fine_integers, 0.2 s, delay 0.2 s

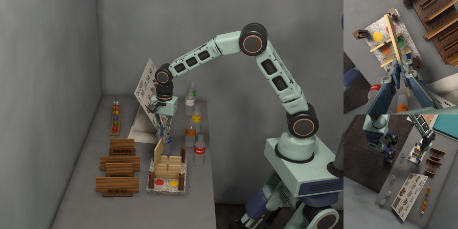R 507 -212 188, 2 4 -100, 87 -50 0, 5. Base. Camera 805 1112 1110, -21 -83 -51, -97 22 4
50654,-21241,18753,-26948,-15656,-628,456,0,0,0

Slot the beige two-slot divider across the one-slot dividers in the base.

48474,-19425,17359,-24889,-18602,-538,0,0,-1,0
